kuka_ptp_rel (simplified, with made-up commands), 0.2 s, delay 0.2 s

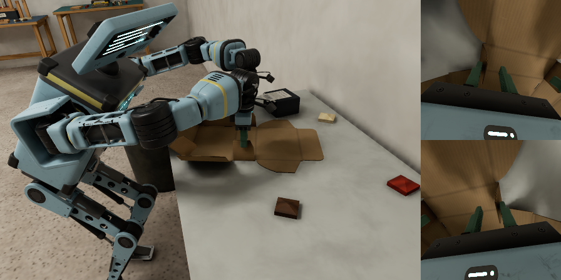R joints 139 18 -95 72 105 -89 55, 614 -81 870, 0 8 -100, -2 -100 -8, 38. L joints 139 21 -96 72 105 -89 49, 622 112 871, 0 -8 -100, -2 -100 8, 38. Torso joints 254. Base. Camera 647 -956 1396, -14 85 -51, 99 12 -7

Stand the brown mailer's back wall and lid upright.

R: PTP_REL {A1 0.02, A2 0.06, A3 0.01, A4 0.13, A5 -0.01, A6 0.01, A7 0.07}
L: PTP_REL {A1 0.03, A2 0.03, A3 0.00, A4 0.11, A5 0.00, A6 0.01, A7 0.08}
